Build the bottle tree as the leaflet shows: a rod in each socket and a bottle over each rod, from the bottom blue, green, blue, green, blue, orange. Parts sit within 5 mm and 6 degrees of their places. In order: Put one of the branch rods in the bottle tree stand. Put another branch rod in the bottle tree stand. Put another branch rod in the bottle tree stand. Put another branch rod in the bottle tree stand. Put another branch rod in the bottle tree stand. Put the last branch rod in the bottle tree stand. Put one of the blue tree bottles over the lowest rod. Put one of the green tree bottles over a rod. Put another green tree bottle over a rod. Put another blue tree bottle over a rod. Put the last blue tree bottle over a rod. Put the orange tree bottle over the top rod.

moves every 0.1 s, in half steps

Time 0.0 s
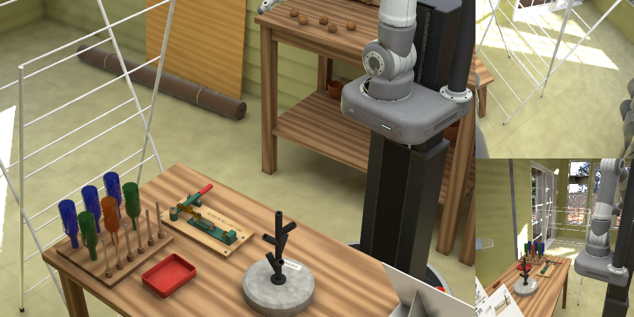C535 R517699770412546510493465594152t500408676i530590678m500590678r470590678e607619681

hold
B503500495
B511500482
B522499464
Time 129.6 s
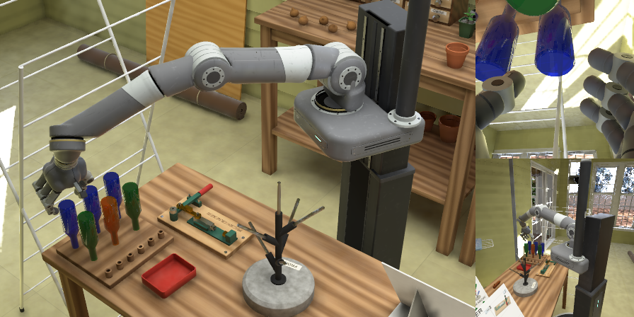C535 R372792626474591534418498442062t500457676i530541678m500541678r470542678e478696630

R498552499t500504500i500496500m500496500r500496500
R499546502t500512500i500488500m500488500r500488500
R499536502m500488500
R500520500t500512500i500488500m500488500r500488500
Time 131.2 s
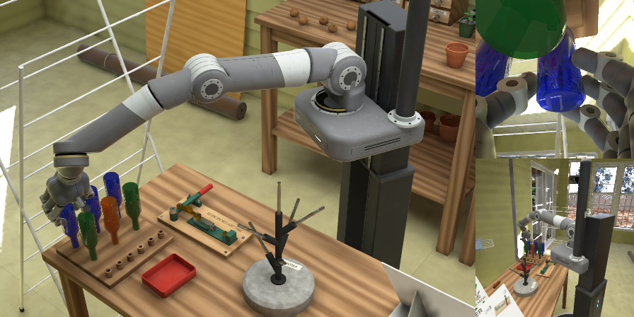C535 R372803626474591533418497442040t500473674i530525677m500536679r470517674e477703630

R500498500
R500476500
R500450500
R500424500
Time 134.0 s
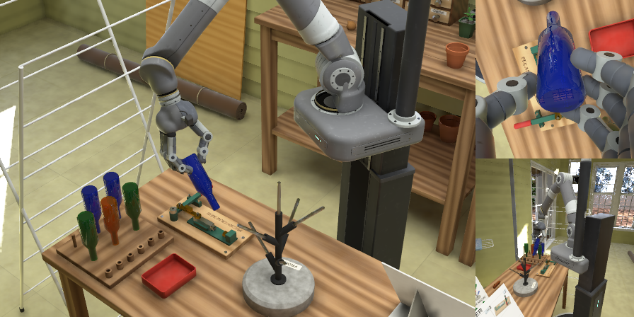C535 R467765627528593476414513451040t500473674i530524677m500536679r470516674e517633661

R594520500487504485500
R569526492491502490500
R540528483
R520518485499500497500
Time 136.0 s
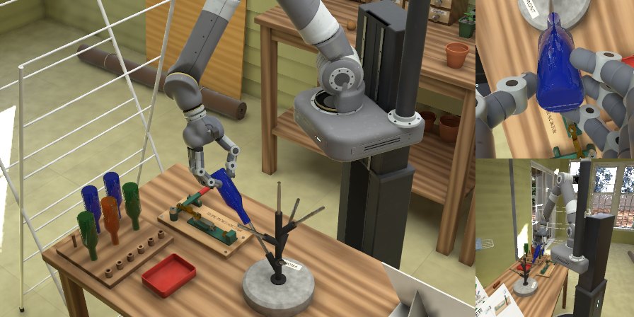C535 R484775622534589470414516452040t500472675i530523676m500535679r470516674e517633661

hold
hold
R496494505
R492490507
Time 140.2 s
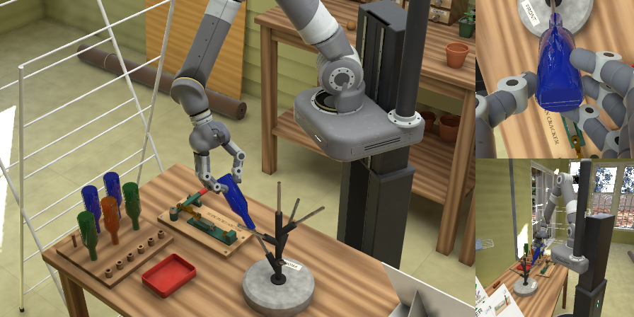C535 R489779620534588467413515452040t500472676i530523676m500535678r470516674e515635661

R521530477498500499500
R521532479496500498500
R518532480497500497500
R517530481497500497500
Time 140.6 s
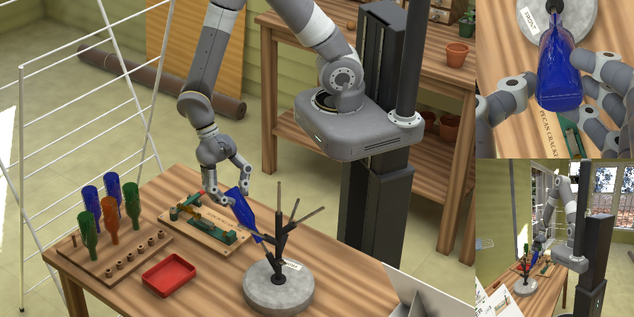C535 R493786615535587466414516452040t500472676i530523676m500535678r470516674e509638660

R516528483496500498500
R515526485495502498500
R513524486
R506514492498500499500
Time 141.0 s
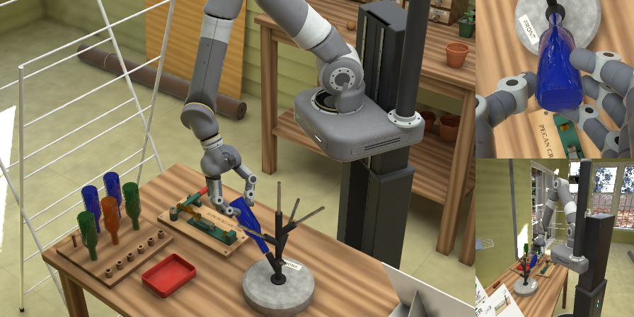C535 R496792611537585463414516452040t500472676i530523676m500535678r470516674e504643660

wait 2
R500500500t500518494i500491497m500478494
Rt500506498i500497499m500492498r500499500
Rt500499500i500501500m500501500r500501500
Rt500498500i500502500m500502500r500502500
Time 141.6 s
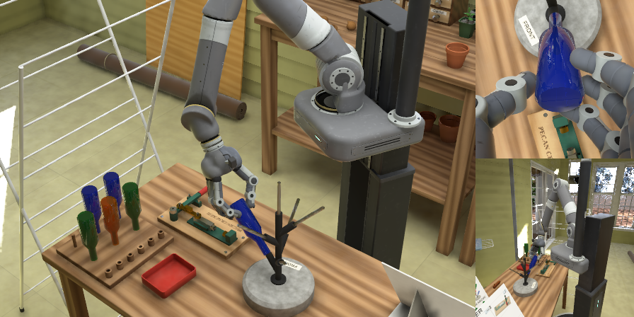C535 R496792611537585463414516452043t500470676i530524676m500537679r470516674e503643660

Rt500497500i500504500m500503500r500504500
Rt500496500i500505500m500503500r500505500
Rt500486500i500516501m500511499r500519502
Rt500483500i500518501m500514499r500526503
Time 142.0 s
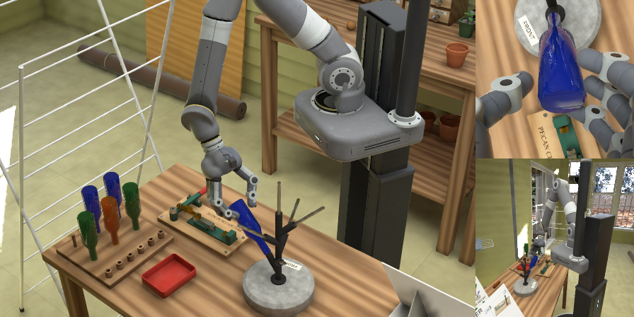C535 R496792611537585463414516452058t500463676i530534677m500544678r470527676e503643660

R499498502t500486500i500515501m500509499r500527503
R490484513t500492500i500508501m500501500r500517502
R477468527t500501500i500500501m500497500r500502501
R459466534502494505500m500495500r500495500
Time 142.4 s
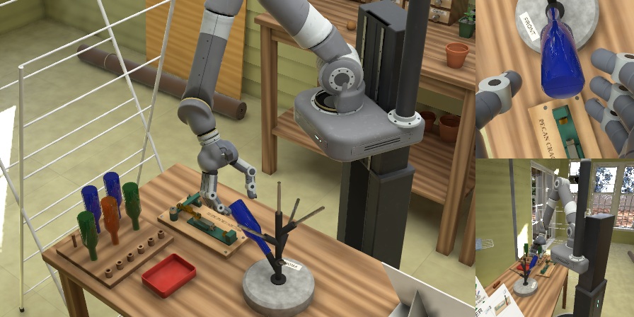C535 R493788614536586463414515451071t500454676i530544678m500548678r470546678e506641661

R444472536503484512500m500495500r500495500
R438484531505476518500m500495500r500497500
R438496527505474522500t500502500i500499500m500499500r500499500
R439502523507472523500t500506499i500497499m500498500r500497499
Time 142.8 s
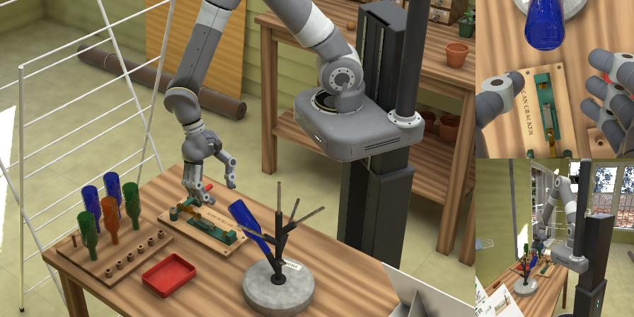C535 R479785622529591472422506437064t500456676i530542678m500544678r470542678e509639661

R440504521507470523500t500501500i500499500m500498500r500499500
R441504520506470525500t500499500
R442504522506472525500i500501500
R441502524506472525500
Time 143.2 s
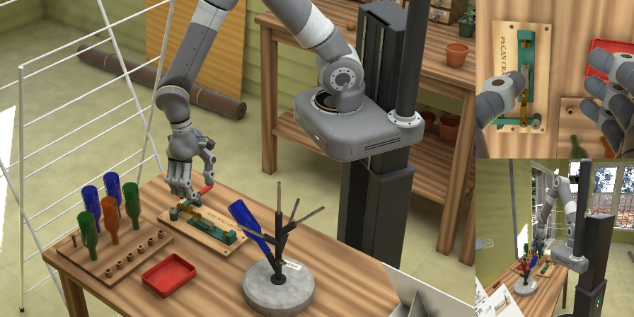C535 R466786627518597482438496421062t500457676i530541678m500542678r470542678e508639660

R440502521506472525500
R440502521506472525500
R442502522508472526500
R442504522508472526500
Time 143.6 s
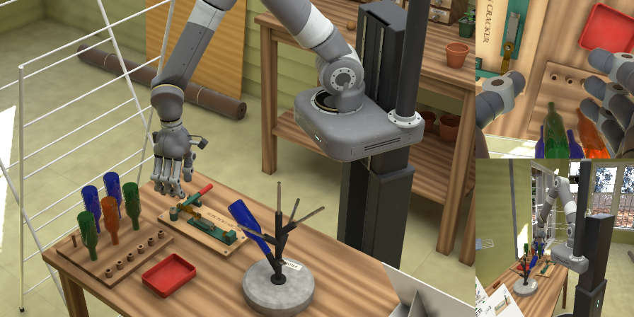C535 R452787632503599489458491409062t500456676i530541678m500542678r470542678e508640659

R442504522506472525500
R441502524506472525500
R440502526506472525500
R441504524506472525500
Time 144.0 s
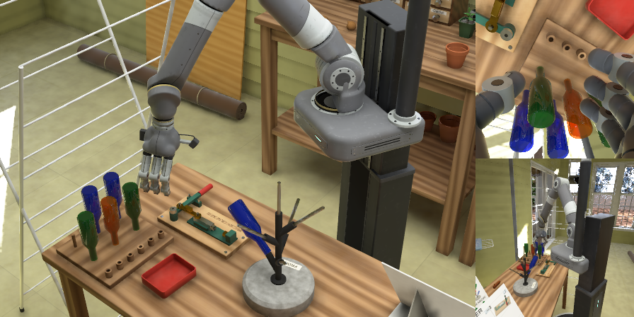C535 R438788637487599493481490402062t500456676i530541678m500542678r470542678e506641660

R442504522506472525500
R441504524506472527500
R441504524504474526500
R446504522505476522500
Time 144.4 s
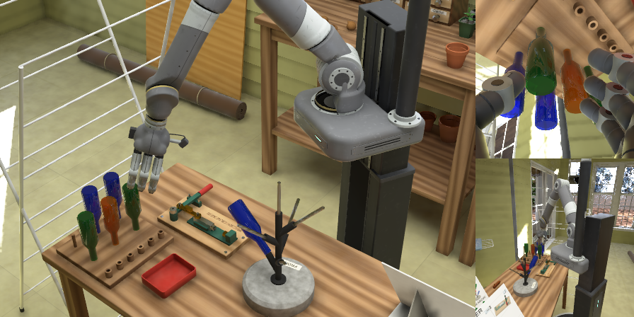C535 R425789643470595492504493400062t500456676i530541678m500542678r470542678e503643663

R452502520506476520500
R460502517504480520500
R467502516503484517500
R477502512502490510500
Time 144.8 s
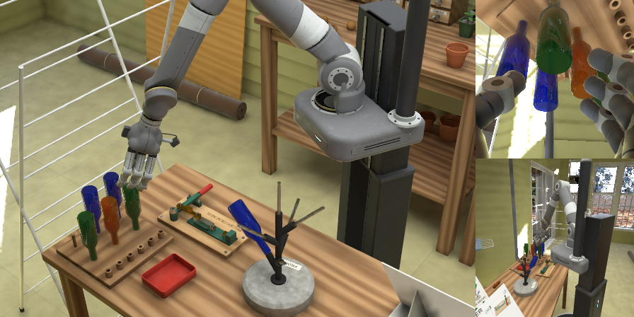C535 R416789646460591491519498402062t500456676i530541678m500542678r470542678e501646665

R489500504500496504500
hold
hold
R501518498
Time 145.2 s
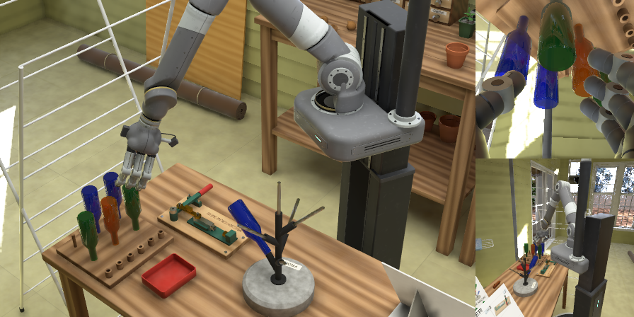C535 R416789646459591490519498402062t500456676i530541678m500542678r470542678e500646666

R501538498
R501550498
R500550500t500504500i500496500m500496500r500496500
R500544500t500512500i500488500m500488500r500488500
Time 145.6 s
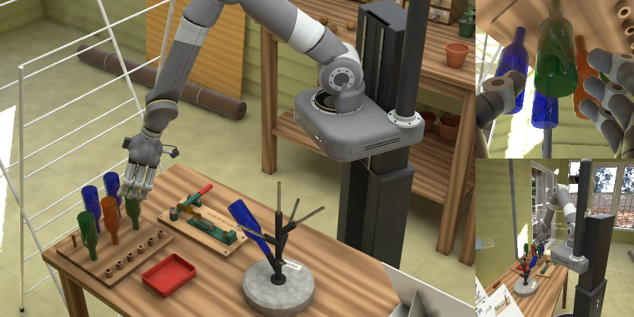C535 R416800646459591490519498402059t500458676i530540678m500540678r470540678e495652664

R501536498m500488500r500488500
R502520501t500512500i500488500m500488500r500488500
R502506501t500504499i500499500m500499500r500498500
Rt500513496i500496498m500493498r500495498
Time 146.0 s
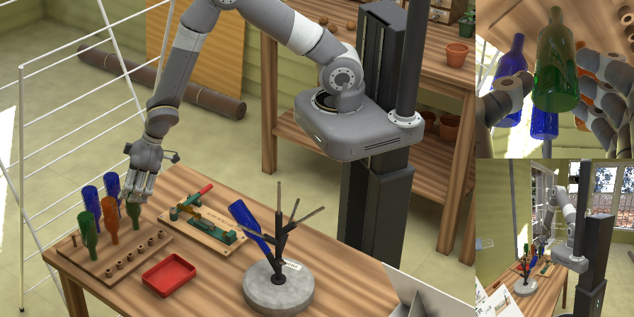C535 R416804646459591490519498402044t500467676i530529678m500534679r470529678e492655662

Rt500524491i500491497m500486496r500491497
Rt500528489i500487496m500481495r500487496
Rt500524490m500479494r500491497
Rt500525490i500486496m500471492r500491498
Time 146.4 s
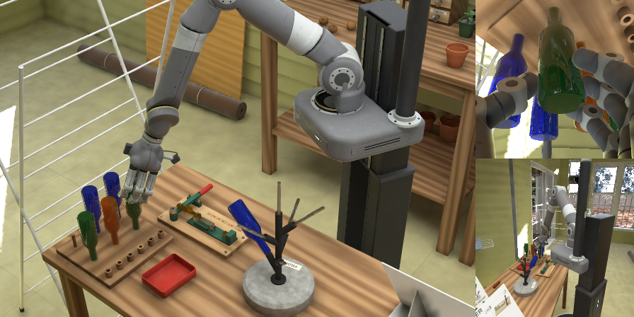C535 R416804646459591490519498402040t500473674i530526676m500536679r470520675e492655663

Rr500493498
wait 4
R499498502
hold
hold
R499472502
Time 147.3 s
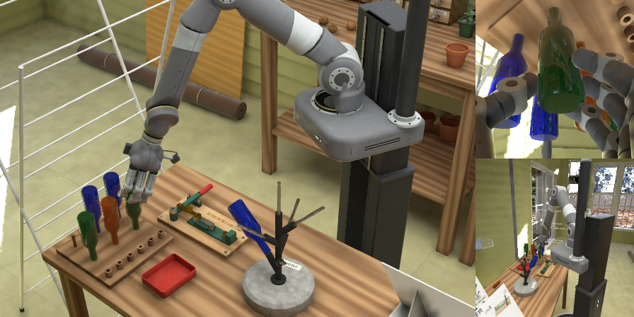C535 R416803646460591490519498402040t500472674i530525677m500536679r470519675e492655663

R500444500501498503500
R504424495502498501500
R510422483503498499500
R526442452508492497500
